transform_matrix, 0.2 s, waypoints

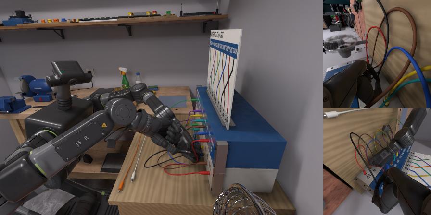R 621 -274 176, 77 -32 -56, 16 94 -31, 1, tips 18 35 106, 18 57 108, 7 46 63, -11 43 55, -22 42 50. L 706 -121 37, 82 7 -57, 3 99 15, 1, tips 18 -35 107, 18 -57 108, 7 -45 63, -10 -43 56, -22 -42 51. Base. Camera 612 -694 513, -9 91 -41, 100 8 -4
right matrix: -0.621 0.164 0.767 0.621 -0.145 0.937 -0.318 -0.274 -0.770 -0.308 -0.558 0.176; gripper: 0.001; thumb: 0.018 0.035 0.106; index: 0.018 0.057 0.108; middle: 0.007 0.046 0.063; ring: -0.011 0.043 0.055; little: -0.022 0.042 0.050
left matrix: -0.573 0.026 0.819 0.706 0.141 0.988 0.067 -0.121 -0.807 0.154 -0.570 0.037; gripper: 0.001; thumb: 0.018 -0.035 0.107; index: 0.018 -0.057 0.108; middle: 0.007 -0.045 0.063; ring: -0.010 -0.043 0.056; little: -0.022 -0.042 0.051
base: 0.000 0.000 0.000

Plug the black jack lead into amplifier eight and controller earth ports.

right matrix: -0.621 0.168 0.765 0.622 -0.144 0.936 -0.322 -0.273 -0.770 -0.310 -0.557 0.176; gripper: 0.000; thumb: 0.018 0.042 0.102; index: 0.019 0.050 0.104; middle: 0.007 0.045 0.062
left matrix: -0.573 0.022 0.819 0.714 0.139 0.988 0.071 -0.118 -0.807 0.155 -0.569 0.035; gripper: 0.000; thumb: 0.021 -0.056 0.093; index: 0.023 -0.037 0.095; middle: 0.007 -0.045 0.062; ring: -0.010 -0.044 0.056; little: -0.022 -0.042 0.050
